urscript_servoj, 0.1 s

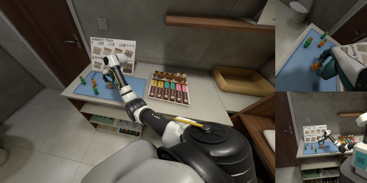R joints 49 -2 76 21 -92 -33, 638 -148 84, 0 0 -100, 76 65 0, 29, tips 15 25 124, 24 70 125, 7 69 125, -10 40 66, -22 39 59. Torso joints 332. Base. Head -32 47. Camera 83 -45 579, 55 -36 -76, -52 -85 2
servoj([0.8518, -0.0305, 1.3327, 0.3709, -1.6125, -0.5733])
rq_move(178)
set_thumb([0.015, 0.025, 0.124])
set_index([0.024, 0.070, 0.125])
set_middle([0.007, 0.069, 0.125])
set_ring([-0.010, 0.040, 0.066])
set_little([-0.022, 0.039, 0.059])
set_torso([0.332])
set_base([0.000, 0.000, 0.0000])
set_head([-0.5514, 0.8155])

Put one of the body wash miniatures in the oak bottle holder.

servoj([0.8469, -0.0312, 1.3346, 0.3701, -1.6086, -0.5741])
rq_move(177)
set_middle([0.006, 0.069, 0.125])
set_ring([-0.010, 0.040, 0.065])
set_little([-0.021, 0.039, 0.059])
set_base([0.000, 0.000, -0.0005])
